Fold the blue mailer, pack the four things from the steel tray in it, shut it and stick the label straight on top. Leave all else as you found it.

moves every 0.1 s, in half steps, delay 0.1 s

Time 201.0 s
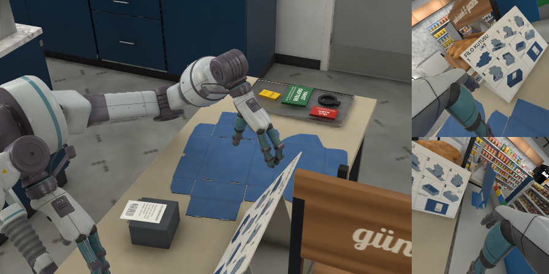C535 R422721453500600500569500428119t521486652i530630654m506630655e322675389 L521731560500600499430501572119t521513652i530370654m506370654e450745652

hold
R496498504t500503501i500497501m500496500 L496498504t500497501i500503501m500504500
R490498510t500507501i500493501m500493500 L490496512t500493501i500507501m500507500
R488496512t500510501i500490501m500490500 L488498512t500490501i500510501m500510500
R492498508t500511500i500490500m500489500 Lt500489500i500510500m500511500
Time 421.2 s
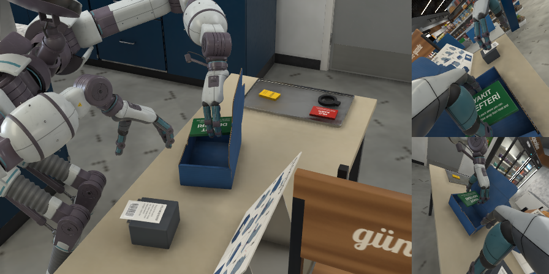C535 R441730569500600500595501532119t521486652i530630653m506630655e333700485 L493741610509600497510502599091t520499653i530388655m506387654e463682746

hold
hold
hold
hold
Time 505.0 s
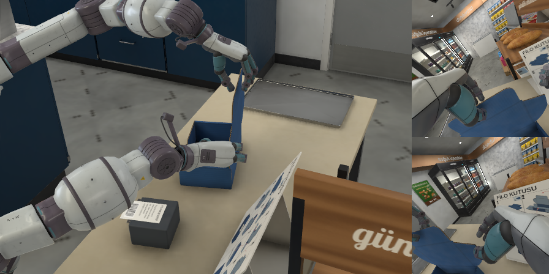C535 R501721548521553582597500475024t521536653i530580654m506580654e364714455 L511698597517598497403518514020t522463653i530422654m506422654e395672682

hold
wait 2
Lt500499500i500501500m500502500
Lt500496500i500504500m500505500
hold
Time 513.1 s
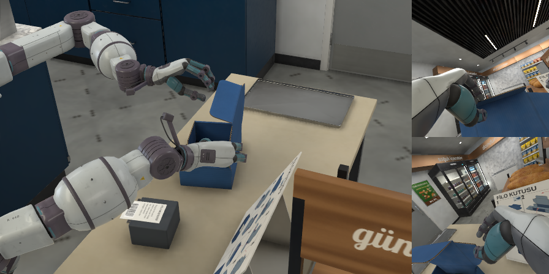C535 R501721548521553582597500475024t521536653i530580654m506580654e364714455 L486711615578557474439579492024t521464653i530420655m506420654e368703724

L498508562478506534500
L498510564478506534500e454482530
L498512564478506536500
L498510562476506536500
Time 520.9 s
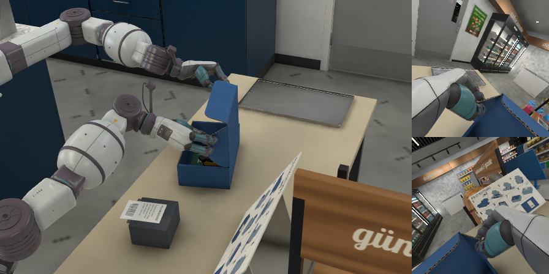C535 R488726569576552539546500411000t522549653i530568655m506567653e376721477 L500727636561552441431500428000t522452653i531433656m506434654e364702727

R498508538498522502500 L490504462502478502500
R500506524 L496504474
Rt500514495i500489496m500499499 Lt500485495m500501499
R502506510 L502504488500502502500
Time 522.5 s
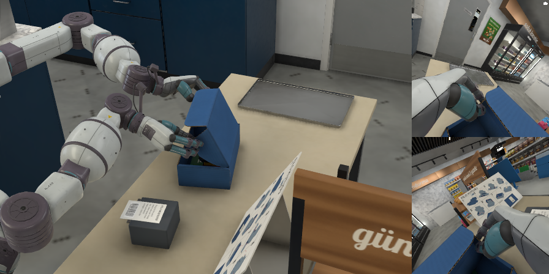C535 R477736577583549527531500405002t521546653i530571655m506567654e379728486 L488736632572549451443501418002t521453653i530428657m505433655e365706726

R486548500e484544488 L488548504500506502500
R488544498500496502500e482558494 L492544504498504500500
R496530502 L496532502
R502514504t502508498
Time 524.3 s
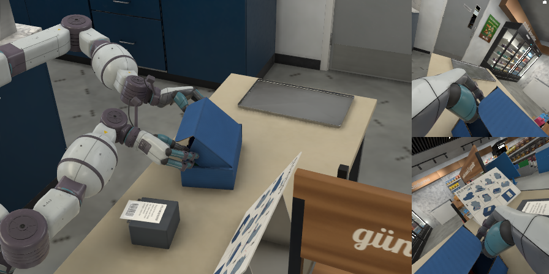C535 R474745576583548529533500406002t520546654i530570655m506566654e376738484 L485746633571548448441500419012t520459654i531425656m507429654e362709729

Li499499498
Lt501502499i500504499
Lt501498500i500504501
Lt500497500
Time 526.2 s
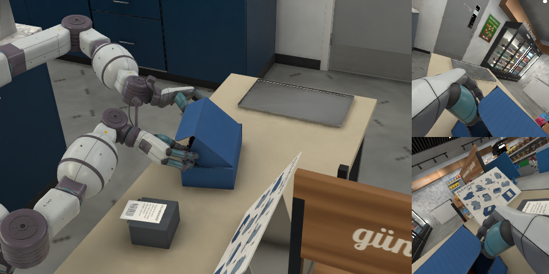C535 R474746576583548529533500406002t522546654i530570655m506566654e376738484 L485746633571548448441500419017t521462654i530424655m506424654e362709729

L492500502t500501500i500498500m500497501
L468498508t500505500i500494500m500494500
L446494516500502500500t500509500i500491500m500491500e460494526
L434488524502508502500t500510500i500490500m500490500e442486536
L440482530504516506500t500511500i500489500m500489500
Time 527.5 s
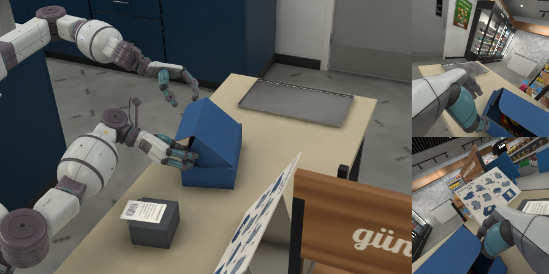C535 R474746576583548529533500406002t522546654i530570655m506566654e375738484 L467735646540565435415501448061t521483654i530402655m506401655e336704743

L520452466528526512500
L520450466528526510500
Re500500496 L518452468528524510500e562466466
L518452466528524512500e562460462
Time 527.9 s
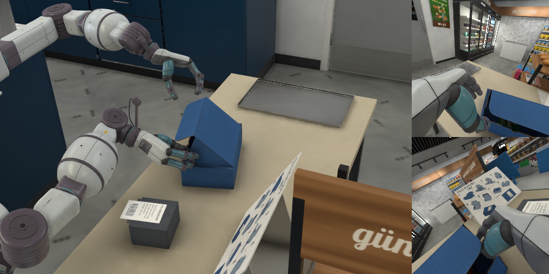C535 R474746576583548529533500406002t522546654i530570655m506566654e376738484 L470725640524579443407502464061t521483654i530401655m506401655e346700738

L520454464528524512500
L520462456530524510500
L522478446530524508500
L522494434530522506500
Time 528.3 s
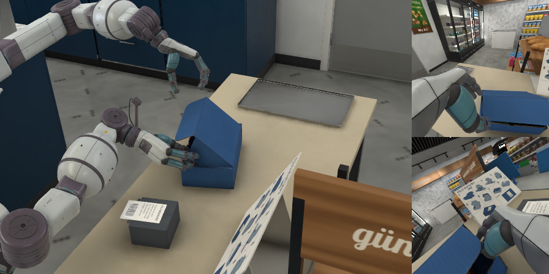C535 R474746576583548529533500406002t522546654i530570655m506566654e376738484 L473717633509590457402500481061t521483654i530401655m506401655e359692730

L522506428530522506500e572462434
L522508424532522504500
L522506424532522504500
L522508424532522504500
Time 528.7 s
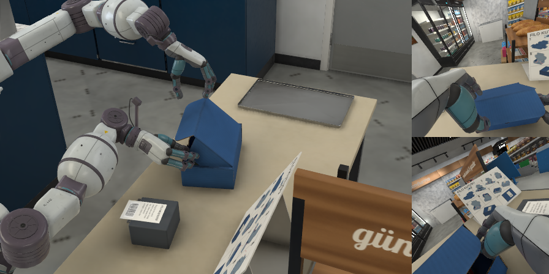C535 R474746576583548529533500406002t522546654i530570655m506566654e376738484 L477717620500597477400499497061t521483654i530401655m506401655e373685717

L524508424530522504500
L520508434526520504500e554470422
L512506460516512502500
hold
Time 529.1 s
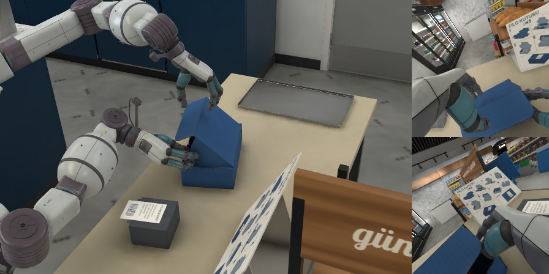C535 R474746576583548529533500406002t522546654i530570655m506566654e376738484 L481719606494600498401495511061t521483654i530401655m506401655e386680701

hold
hold
L498528502500500498500
Rt500508498 L496554504500500494500
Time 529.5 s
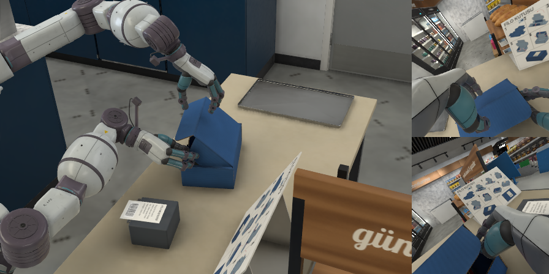C535 R474746577583548529533500406001t522546654i530570655m506566653e376738484 L481719605494600501401494513061t521483654i530401655m506401655e387679699

L496564506
L498548504
L500526500
R502502500500500500500
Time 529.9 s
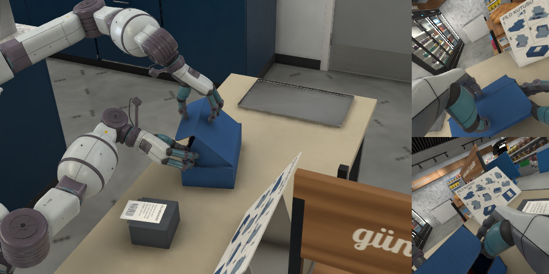C535 R474746576582548529533500406002t522546654i530570655m506566653e376738484 L480729605497600500401497513061t521483654i530401655m506401655e387684701

R502500500
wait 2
Rt501504499i500496499 Lt500499499
Rt501500500i500500501 Lm501501500
Rt500499500i500501500m500501500
Lm501502500
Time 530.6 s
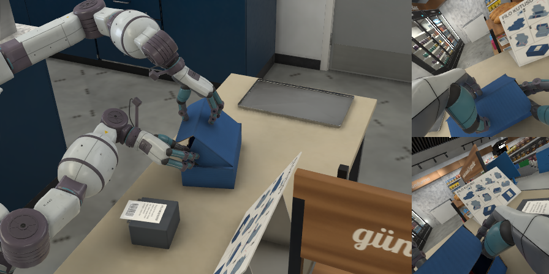C535 R474746576583548529533500406003t522545654i530570655m506566653e376738484 L481730605498600501401498513062t521483653i530401655m506400654e387684701

Rt500499500i500501499m500502500
Ri500502500m500502500 Lt501499500i500500499m500502500
Rt500495499i500505499m500506500
Rt500493499i500507499m500507500 Lt501499501
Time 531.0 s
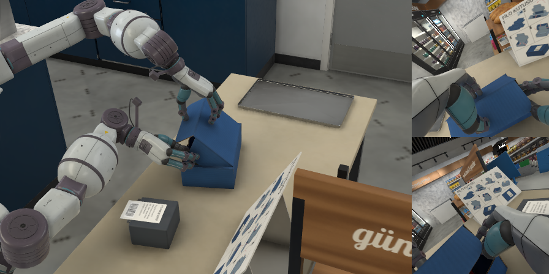C535 R474746576583548529533500406006t521544654i530572655m506568653e376738484 L481730605498600501401498513062t521483653i530401655m506401654e387684701

Ri500504500m500506501 Lm500502500
Rm500504501 Li500500501
hold
Ri500499500 Lm500503500
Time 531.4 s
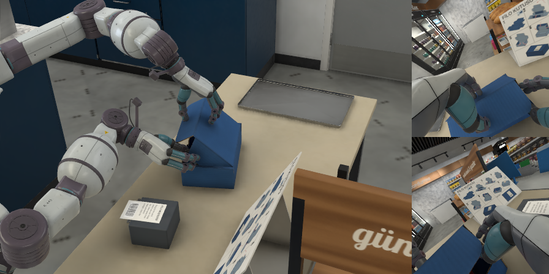C535 R474746576582548530534500406018t521538653i530577655m506576654e376738484 L481730605497600501401497513062t521483654i530401655m506401654e387684701

Rt501499500
Rt501500500 Lt500498500
hold
R496500502
R474498502t501501500
R450494500
R436490494498496502500e488502472
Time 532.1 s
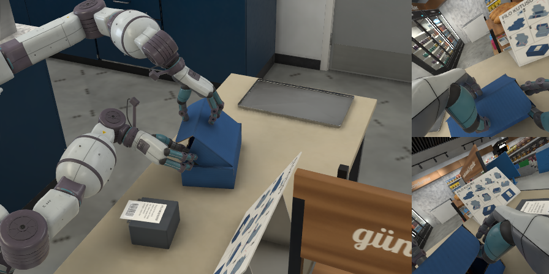C535 R471746577582548530534500406018t522539653i530577655m506576654e375738484 L481730605497600501401497513061t521483654i530401655m506401655e387684701

R436488488498490504500t500501501e484492458 Le498494500
R452482478496480508500 Lm499502500
R468474470494470510500
R480470464492466512500 Lt500499499
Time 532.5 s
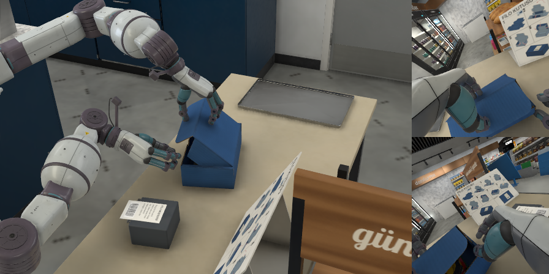C535 R459743574578552536542499409017t522539654i530576655m506576654e372738476 L481730605497600500401497513061t521482654i530401655m506401655e386683701

R480470464494466512500e460462416
R482470466494464512500e458458420
R482472468494466512500e458462428
R488482478496478508500e470476452
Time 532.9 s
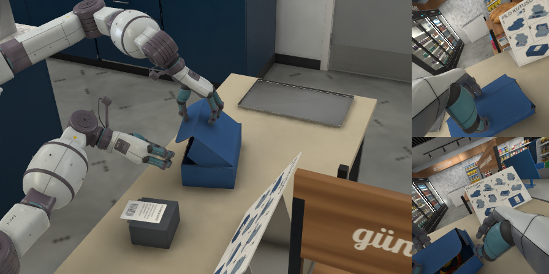C535 R455737568563559550563499422016t522540654i530576655m506576654e364731460 L481730605497600500401497513060t521482653i530401655m505401655e387683701

R494492490 Lt500501501m501502500
hold
Lm501502499
hold
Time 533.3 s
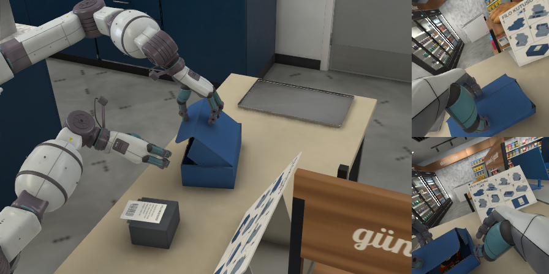C535 R453736566558561553568500426016t522540654i530576655m506576654e361728454 L481730605497600500401497513061t521483653i530401655m506402655e386683701

hold
L498506500498498490500i500502500m500501500
L498510502498496478500i500505500m500500501
L496514504496498468500i500505500
L494516502496500466500i500505500m500499500
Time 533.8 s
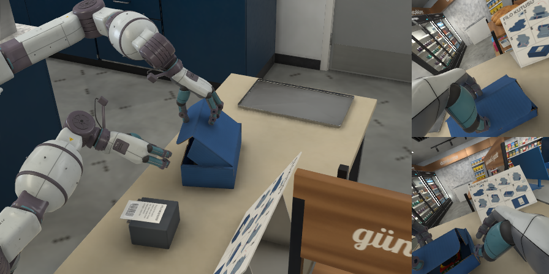C535 R453736566558561553568500426016t522540654i530576655m506576654e361728454 L481731605504600500401504512060t521483654i530403655m506402654e385684704

L494516500496500468500t500499500i500501500m500501500
L496514498496500474500t500493499i500504499m500503499
L496514498496500478500e486516520
Re500500500 L496516500496500476500i500504499m500503499e486516520
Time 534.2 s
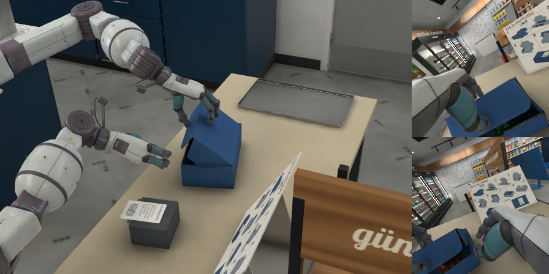C535 R453736566558561553568500426016t522540654i530576655m506576654e361728454 L481733605525597497404525511056t521482653i530407655m506403655e381689710

L494520500498500470500t501496500i500505500m500502500
L492526500496500464500m500502500
L486536502496502462500t501497500i500504500m500502500
L482544502496502464500t501496500i500504500m500502500
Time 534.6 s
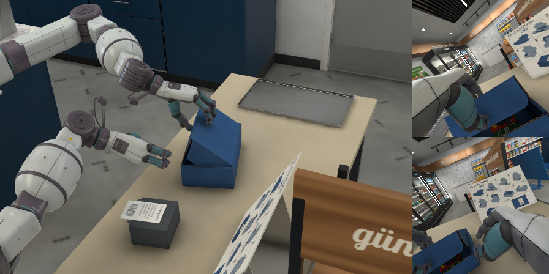C535 R453736566558561553568500426016t522540654i530576655m506576654e361728454 L480736605544590495411544510049t521477653i530410654m506406654e378694714

L482546502496500466500t500496500m500502500
L484544500496500468500m500502500e490542512
L490530500498500478500t500496499i500504499e494528506
Le498512502
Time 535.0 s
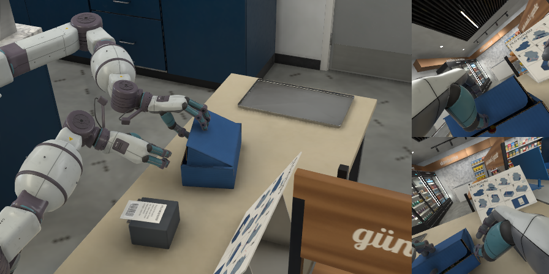C535 R453736566558561553568500426016t522540654i530576655m506576654e361728454 L477743606563577493423564509046t521476653i530411655m506408654e375704718

L502504498
Lt500495500i500505500m500502500
hold
L502502500500500506500t500498500i500502500m500501500
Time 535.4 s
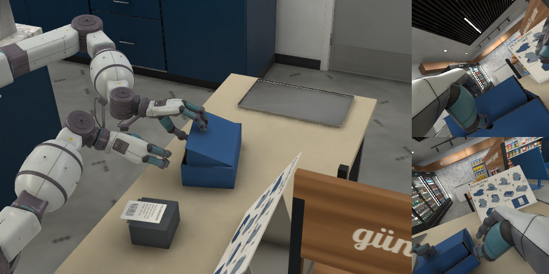C535 R453736566558561553568500426016t522540654i530576655m506576654e361728454 L477744606567574493426567508045t521476653i530411654m506409654e375706718

L500502500502500514500t500500499i500500499m500499500
L500500500502502520500t500501500i500499500m500498500
L498500498502502522500t500501500i500499500m500498500
L498500500502500526500i500499500m500498500
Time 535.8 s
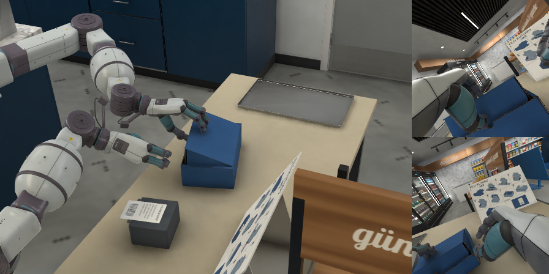C535 R453736566558561553568500426016t522540654i530576655m506576654e361728454 L476744606561579493422561509048t521478653i529410654m506409654e375704718

L494504500504500534500t501500500i500499500m500498500e510468488
L492508500506500540500t500501500i500499500m500497500
L492508500506500540500i500499500
L494510500504500540500e516468480
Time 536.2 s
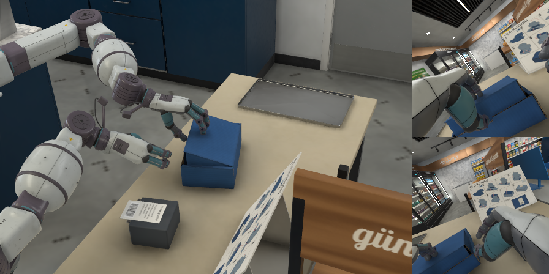C535 R453736566558561553568500426016t522540654i530576655m506576654e361728454 L475746606543590495410543511052t521478653i529407655m506405654e376698716

L496514500504500538500e516468480
L496518500504500532500i500501499m500502499
L496522500502500522500i500502499
L498522502500500512500m500502499
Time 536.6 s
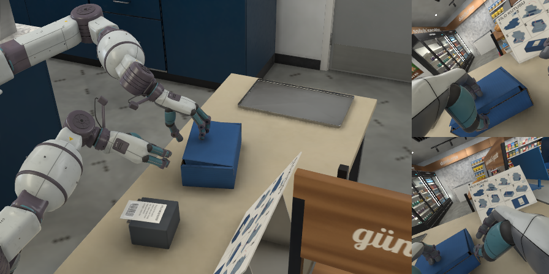C535 R453735566558561553568500426016t522540654i530576655m506576654e360727454 L473748606519598498403519512054t521479653i529405654m506403654e379693712

L500518502i500503500m500501501
L500514500m500501501
Li500503500
Li500503500
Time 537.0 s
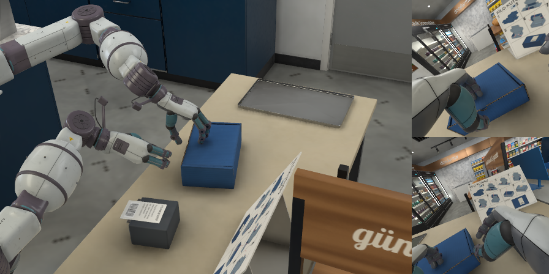C535 R453736566558561553568500426016t522540654i530576655m506576654e360727454 L472751606514599498402515512053t521479653i530406654m506405654e380694712

hold
Li500504500
R498496496t499499500i500501500m500501500 L500502500t500499500i501502500m500501500
R484478472494496500500t499495500i500504500m500505500 L504474504502508502500t500495500i500504500m500504500
R466458446486494502500t500493500i500507500m500507500 L510444510502516504500t500492500i500508500m500508500
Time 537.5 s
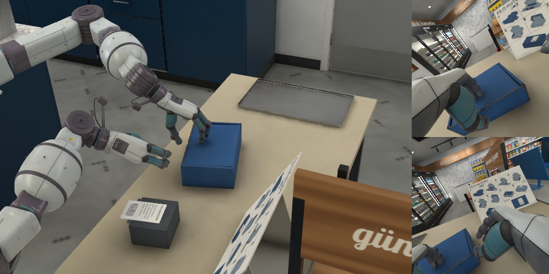C535 R453735566558562553568500426017t522539654i530577655m506577654e360727454 L472751606514599498402515512052t521479653i530407654m506406654e380694712

R456462440476490502500e464452446 L518442516502526502500t500489500i500505500m500510500e484478514
R454486452468488504500i500503500e470452456 L522466520502534502500t500497500i500504500m500504500
R460504464464486504500e474458466 L528490526504538504500t500497500i500504500m500504500
R464506466462486504500e474460468 L532494526502540504500t500501500i500499500m500499500
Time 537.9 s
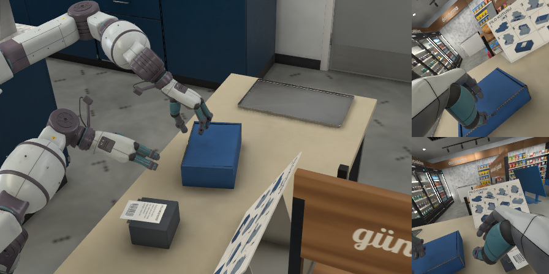C535 R444730555554571545573488432030t522533654i530583655m505583654e354720445 L475742609512599498406512531035t521470653i530414654m506415654e378690714

R462506464462484504500e472462470 L530494526502540504500t501492498i500504499m500503499
R460504464462484504500e474462474 L526492524502540502500t500499500i500501500m500501500
R460502464462486504500e474462472 L526490524502540502500i500499500m500499500
R460508464462486504500e474466476 L526496524502540502500t501491498i500505499m500502499
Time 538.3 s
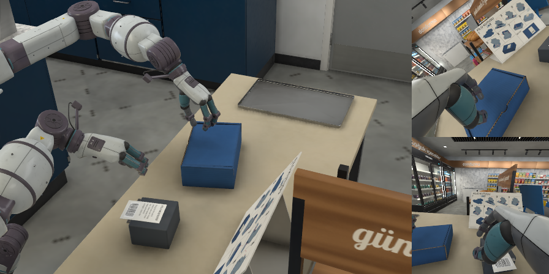C535 R436732547548582530580473446030t522533654i530583655m505583654e348712439 L481741614509600497418509557030t522467652i530416654m506417654e377691715

R462508466462486504500e474468476 L530496524502540504500t500501501i500500501m500500501
R460508466462486506500e474468476 L530494522502540504500t500497500i500501500m500501500
R460506466462486506500e474470476 L528494522502540504500t500491498i500506499m500503500
R460506464464486504500e472470480 L526494524502540502500t500502500i500499500m499500500
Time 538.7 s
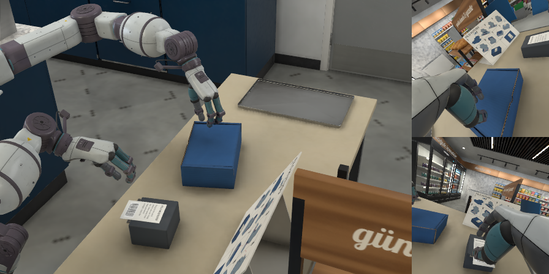C535 R427734539544589511585463463030t522533654i530583655m505583654e343705434 L487740619506600496437507577027t522465653i530417654m506417654e379693712

R460506466464486504500 L526494524502540502500i500498501
R462506468464486504500 L528492524504538504500m500498501
R474506480476490504500 L528494524504538504500
L528494522504540504500
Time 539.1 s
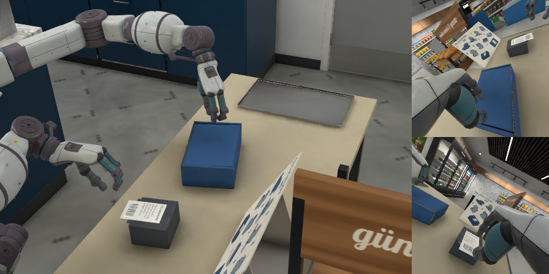C535 R419735532542590493589457481030t522533654i530583655m505583654e338700430 L492738624504600497460504592029t522467653i530417655m506417654e385695706

R500502498 L528496522504540502500
L528494522504540502500
L528494522506538504500
L526492520506536504500
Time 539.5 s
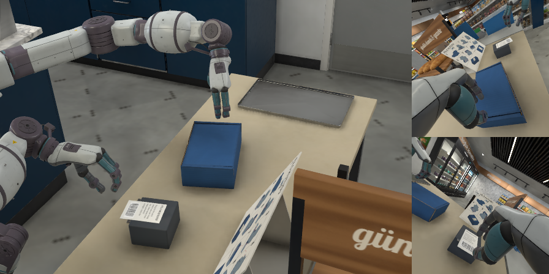C535 R419735531541591492589458483030t522533654i530583655m505583654e337700429 L498737629502600498487503599030t522467653i530417655m506416655e393697696

L518494512504524502500
hold
hold
hold
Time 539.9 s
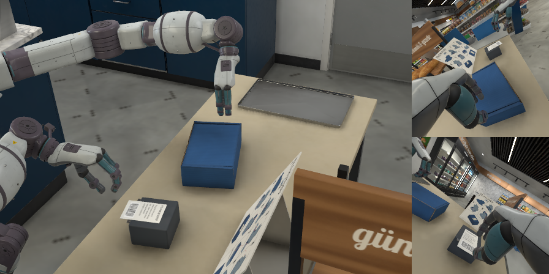C535 R419735531541591492589458482030t522533654i530583655m505583654e337700429 L501737631500600499502501600030t522467653i530417655m506416655e399697684

hold
hold
hold
hold
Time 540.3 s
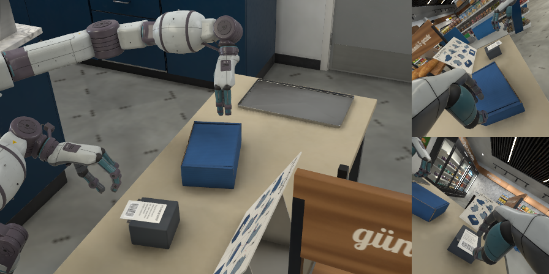C535 R419735531541591492589458482030t522533654i530583655m505583654e337700429 L500736631500600500501500600030t522467653i530417655m506416655e399696684

R500500500
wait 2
R502520502496500486500
R502540504494500472500
R500552506492500464500e508552506
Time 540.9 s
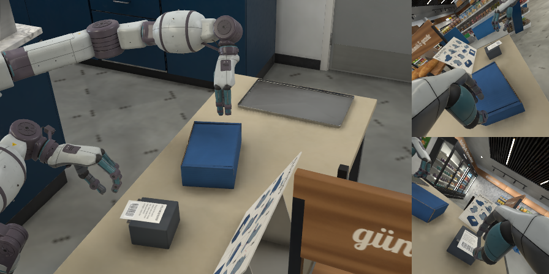C535 R419737531546588491586453483030t522533654i530583655m505583654e337701429 L500736631500600500501500600030t522467653i530417655m506416655e399696684

R500550506492500462500e508556508
R500550508492500462500e510560510
R500552506494500462500e508564512 Le500492500
R502552506494500462500e510560516
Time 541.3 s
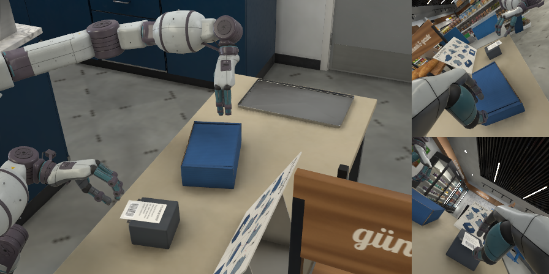C535 R420746532567573486572432486030t522533654i530583655m505583654e338712430 L500736631500600500501500600030t522467653i530417655m506416655e399696684

R504550504492500462500
R520540502492500468500
R536528498494500476500
R548514494498500482500e510512510
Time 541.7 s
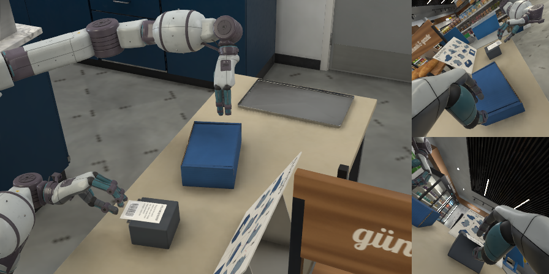C535 R423754533582555483554416489030t522533654i530583655m505583654e340723433 L500736631500600500501500600030t522467653i530417655m506416655e399695684

R544510490498500488500e508502506
R528504492
R510502498500500498500
hold
